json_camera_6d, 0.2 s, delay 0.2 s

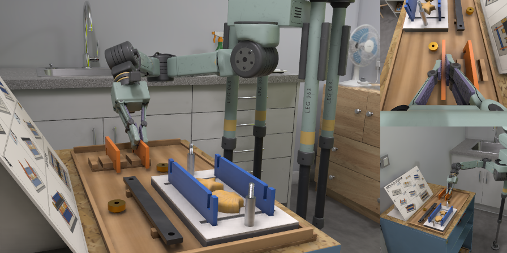R -117 28 911, 25 85 -47, -93 7 -37, 7. Base. Camera 1095, 2 -97 -22
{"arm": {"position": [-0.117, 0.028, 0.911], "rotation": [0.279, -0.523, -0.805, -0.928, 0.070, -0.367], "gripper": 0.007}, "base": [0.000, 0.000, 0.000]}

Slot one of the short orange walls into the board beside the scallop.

{"arm": {"position": [-0.102, -0.035, 0.872], "rotation": [0.200, -0.517, -0.832, -0.965, 0.044, -0.259], "gripper": 0.000}, "base": [0.000, 0.000, 0.000]}
